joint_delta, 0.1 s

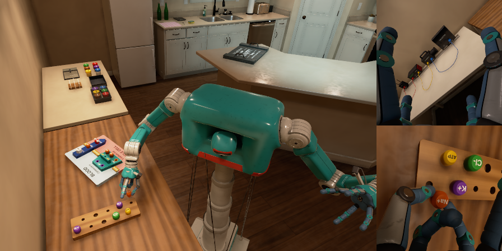R joints -14 42 -2 129 39 -73 95, 351 -359 939, 49 17 -85, 32 -95 0, 20, tips 0 -17 124, 94 0 110, 0 17 124, 17 0 79. L joints -14 37 61 123 -63 82 -129, 290 462 1253, 75 -65 -14, -66 -75 -3, 126, tips 0 73 123, 73 0 123, 0 -73 123, -73 0 123. Torso joints 584. Base. Camera 962 237 1904, -74 -35 -57, -45 89 3

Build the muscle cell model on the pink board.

R440496559540486489549485t500503499i500500500m500495498r500500501 B500500500
